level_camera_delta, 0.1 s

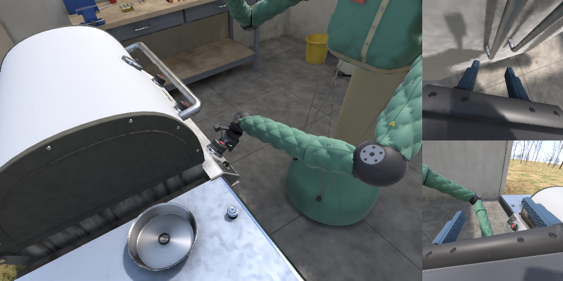R 80 209 955, 24 7 -97, -91 -32 -25, 110. L -51 813 788, -60 80 0, 1 0 100, 49. Camera 1456, -6 69 72, 100 9 0

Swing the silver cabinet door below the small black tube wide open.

R499500500500500500500 L463521500500500500500
